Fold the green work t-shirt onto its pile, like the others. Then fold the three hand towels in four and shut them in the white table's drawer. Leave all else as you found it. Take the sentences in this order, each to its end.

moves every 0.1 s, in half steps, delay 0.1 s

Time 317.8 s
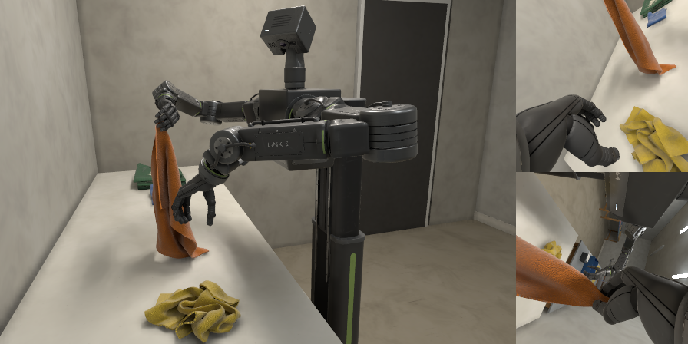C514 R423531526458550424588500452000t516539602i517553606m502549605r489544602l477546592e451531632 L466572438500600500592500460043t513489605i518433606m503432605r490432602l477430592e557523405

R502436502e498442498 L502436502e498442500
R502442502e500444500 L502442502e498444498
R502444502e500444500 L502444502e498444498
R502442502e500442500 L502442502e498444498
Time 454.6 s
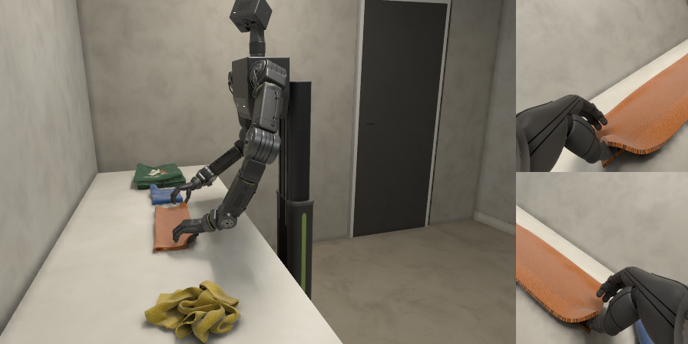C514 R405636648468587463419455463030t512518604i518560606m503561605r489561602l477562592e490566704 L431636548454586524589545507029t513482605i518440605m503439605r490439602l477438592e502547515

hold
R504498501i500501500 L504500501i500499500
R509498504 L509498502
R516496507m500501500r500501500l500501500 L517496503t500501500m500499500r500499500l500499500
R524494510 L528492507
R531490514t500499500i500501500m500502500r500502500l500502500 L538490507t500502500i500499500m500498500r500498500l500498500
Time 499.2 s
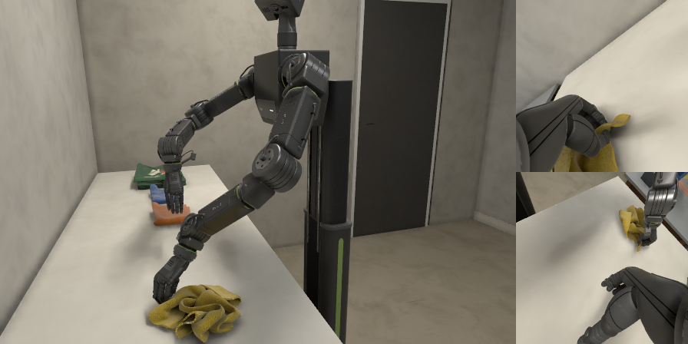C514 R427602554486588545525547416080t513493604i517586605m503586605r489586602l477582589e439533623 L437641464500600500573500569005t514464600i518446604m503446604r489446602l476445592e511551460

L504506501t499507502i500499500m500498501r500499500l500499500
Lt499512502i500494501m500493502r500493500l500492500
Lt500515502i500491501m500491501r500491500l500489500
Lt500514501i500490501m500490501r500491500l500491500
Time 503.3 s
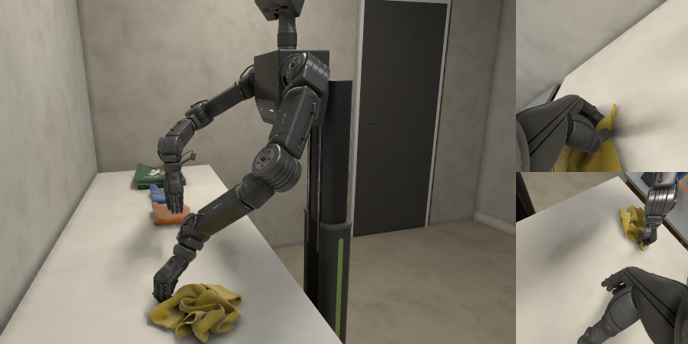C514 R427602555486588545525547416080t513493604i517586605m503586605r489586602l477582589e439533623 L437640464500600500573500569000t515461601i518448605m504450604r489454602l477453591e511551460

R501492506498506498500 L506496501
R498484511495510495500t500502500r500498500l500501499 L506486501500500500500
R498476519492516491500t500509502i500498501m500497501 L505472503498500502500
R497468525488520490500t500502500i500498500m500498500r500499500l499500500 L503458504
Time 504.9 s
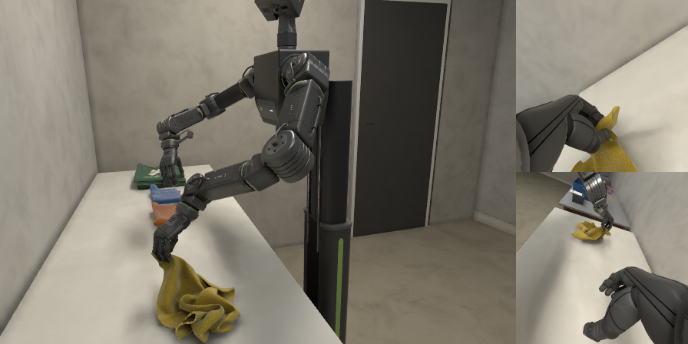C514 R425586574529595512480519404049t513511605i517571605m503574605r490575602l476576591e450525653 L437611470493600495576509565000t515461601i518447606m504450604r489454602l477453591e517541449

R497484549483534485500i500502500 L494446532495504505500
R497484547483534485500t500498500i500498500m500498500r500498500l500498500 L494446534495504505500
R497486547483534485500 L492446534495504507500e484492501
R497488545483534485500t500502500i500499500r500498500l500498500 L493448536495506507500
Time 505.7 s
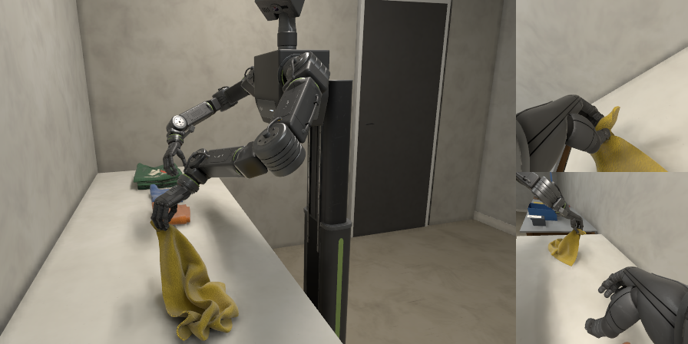C514 R424581588543588480446507416045t513512604i518569606m503570605r490571602l477572592e462518669 L433594482485598490578518559000t515461601i518447606m504450604r489454602l477453591e512537448

R498498523490520492500i500501500r500499500l500499500 L501468506494500501500e389354497
R503500524486522490500t499494500 L501464506494500503500e405368512
R505498527482526491500i500501500r500499500 L499456518494502503500e408374530
R506500531480530490500 L495450527495504505500e411380546
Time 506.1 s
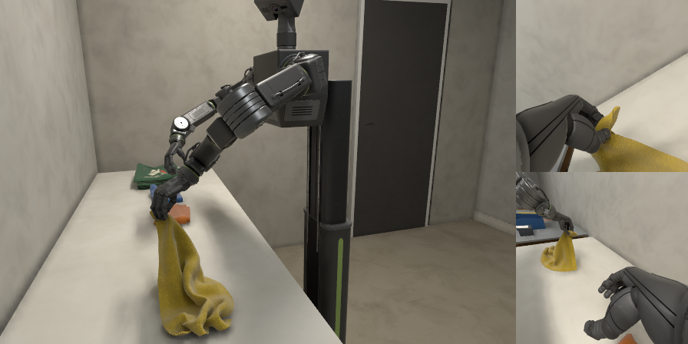C514 R423581592545584468437505423047t513510604i518570606m503569605r490570602l477571592e466516672 L432588486482598488579521558000t515461601i518447606m504450604r489454602l477453591e493516446

R504500534480532490500i500499500 L494448534495504505500e419392556
R503502534479534488500 L491448536495504505500e430398560
R504502534479534488500t500501500m500499500r500499500l500499500 L491448538495504505500e441410562
R504502532477534488500 L490448541495504505500e446416569
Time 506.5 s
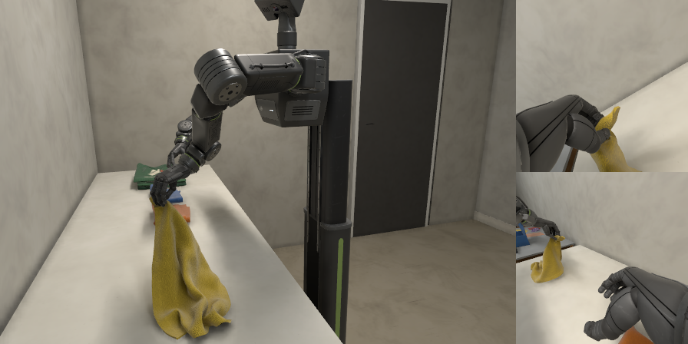C514 R424581597542576451424501435047t513510604i518569606m503569605r490570602l477571592e471512675 L431580491479597486579525555000t515460601i518447606m504450604r489454602l477453591e480497454

R508502531477532488500i500499500 L492448542495506505500e456424568
R507502527480530490500 L491452540e465436564
R506500521482528491500 L493456538497504505500m500511496e473444558
R507500517482526491500t500502500r500499500 L493458536497504505500e478450555
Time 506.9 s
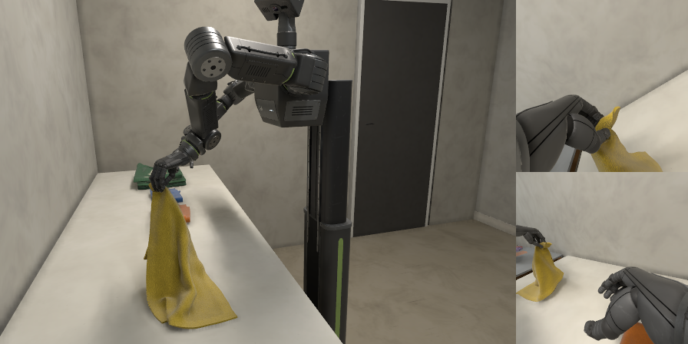C514 R424581601536566435413499450045t513510604i518568606m503568605r490569602l477570592e475510678 L429572498476596484580529552000t515460601i518447606m504450604r489454602l477453591e472484465

R507500515482528489500t500501500 L491456540497504505500e482452552
R510502519480530490500 L488452545497506505500e484452556
R510502520478534490500 L487448551495506505500i499525489m500511495e487452558
R512502520478534492500 L486448554495506507500e489452559
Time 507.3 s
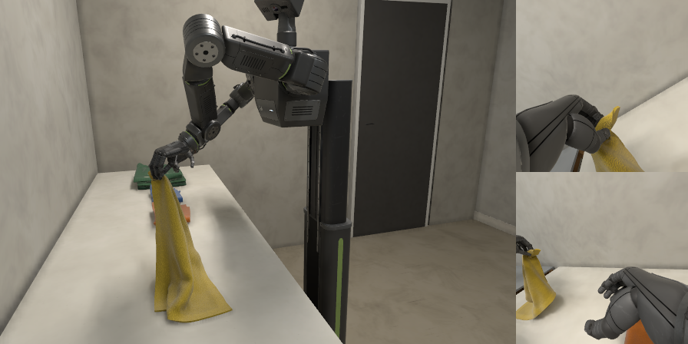C514 R424581603529557423406499465044t513511604i518568606m503568605r490568602l477570592e482514680 L426565505472595483581532549000t515460601i517447606m504450605r489454602l477453591e469476474

R512504518477534494500 L485448558497506507500e491456561
R511504516477534496500e590570489 L483448558497506507500t504472481r500502500l500501500e495458558
R511506514477534498500e594576478 L482446563497506507500e497462558
R511508512477534498500e594576470 L480446565497506507500e499464557
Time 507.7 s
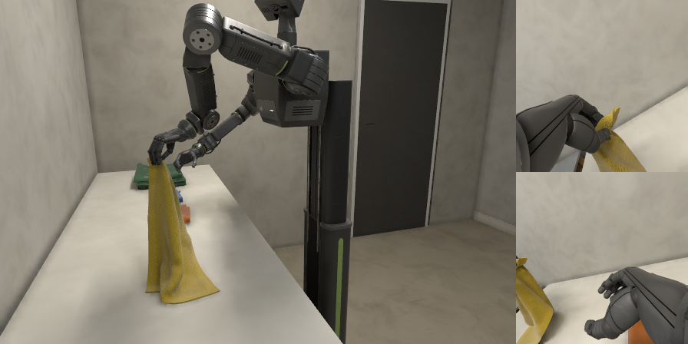C514 R425582606514545412401499484044t513511604i518568606m503568605r490568602l477570592e495523680 L423556515468593482581536546000t515460601i517447606m504450605r489455602l477454591e468468484

R512508510475534499500e589572463 L480446567497504507500e499468557
R512510508477532498500e581570456 L480448567497504505500e500472555
R511510504480528500500e572564453 L482452563497504505500e501478549
R509508502482524499500e562556453 L482460554499504504500e502482542
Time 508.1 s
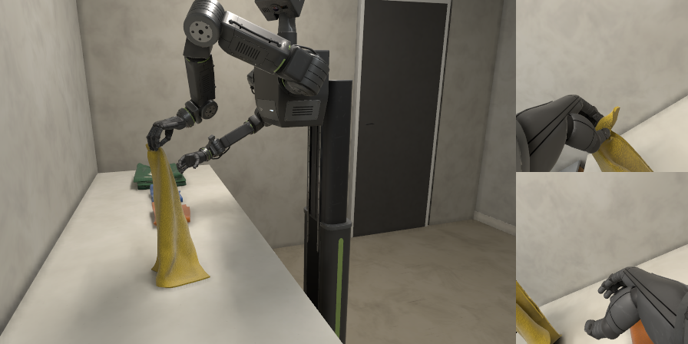C514 R426583608497532405400499503044t513511604i518568606m503568605r490568602l477570592e510535674 L419547526465592481581540543000t515460601i517447606m504450605r489455603l477454591e468462493

R508506500486520501500e547542460 L486468543499504504500
R506502499490514500500e535530469 L492476530
hold
R504500497 L501492506
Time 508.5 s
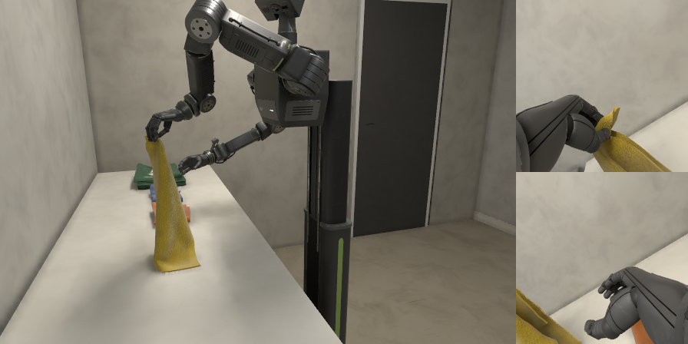C514 R427584608487525404401500514044t513511604i518568606m503568605r490568602l477570592e520543667 L417542534463591481581541541000t515460601i517447606m504450605r489455603l477454591e468460499

hold
L502498500
hold
hold
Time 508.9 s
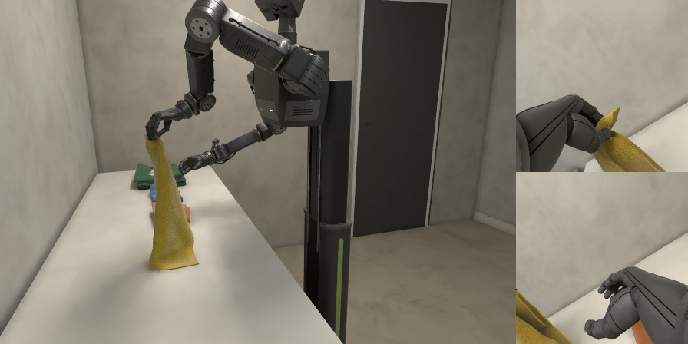C514 R427584608486524404401500514044t513511604i518568606m503568605r490568602l477570592e521544666 L417542534463591481581542541000t515460601i517447606m504450605r489455603l477454591e468459500

hold
hold
R503498495 L505498495
hold
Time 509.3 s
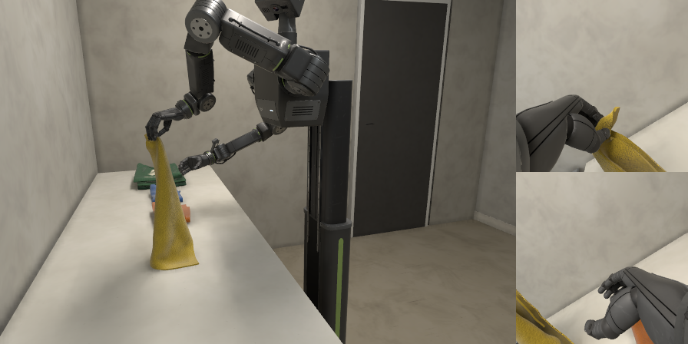C514 R427584608486524404401500514044t513511604i518568606m503568605r490568602l477570592e521544666 L417542534463591481581542541000t515460601i517447606m504450605r489455603l477454591e468459500

hold
R504498497
hold
hold
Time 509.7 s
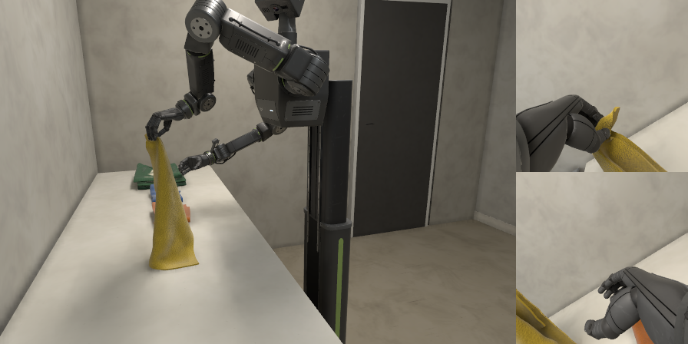C514 R427584608486524404401500514044t513511604i518568606m503568605r490568602l477570592e521544666 L417542534463591481581542541000t515460601i517447606m504450605r489455603l477454591e468459500

hold
hold
hold
B496497500
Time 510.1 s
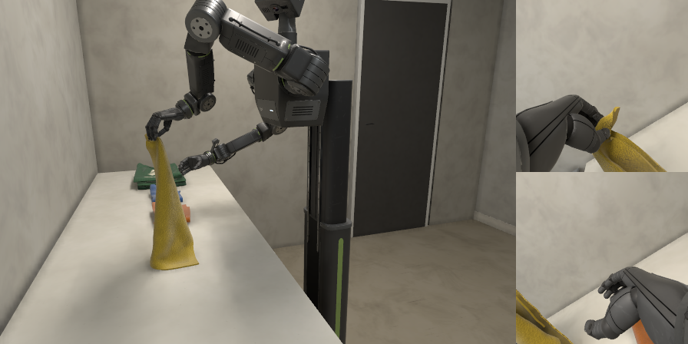C514 R427584608486524404401500514044t513511604i518568606m503568605r490568602l477570592e521544666 L417542534463591481581542541000t515460601i517447606m504450605r489455603l477454591e468459500

B487488500
B475477499
B466469499
B461465498
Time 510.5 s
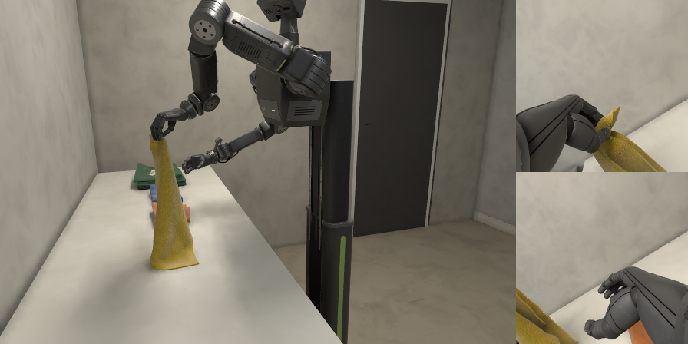C514 R431584614486525404401500514044t513511604i518568606m503568605r490568602l477570592e525544672 L421542540463591482581541541000t515460601i517447606m504450605r489455603l477454591e472459506

R506498509498502500500 B462465498
B467470499
B477480500
B490491500
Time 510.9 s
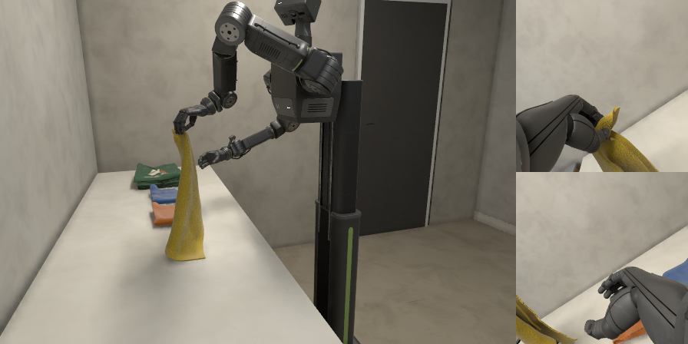C514 R443584634485523404401500515044t513511604i518568606m503568605r490568602l477570592e536544690 L432541561462591481581542540000t515460601i517447606m504450605r489455603l477454591e482459524

hold
hold
hold
L503498507
